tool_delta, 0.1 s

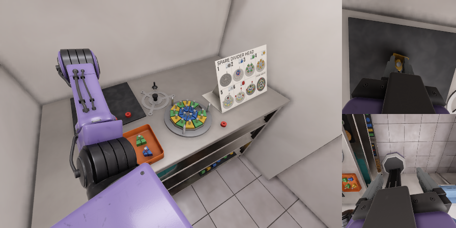R 371 244 -5, 0 100 0, 62 0 -79, 94. L -466 571 675, -15 94 31, 90 0 43, 23. Base. Head 52 48. Camera 629, 0 74 67, 100 0 0

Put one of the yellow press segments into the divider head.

R500501500 L500500501500500500500 B500500500
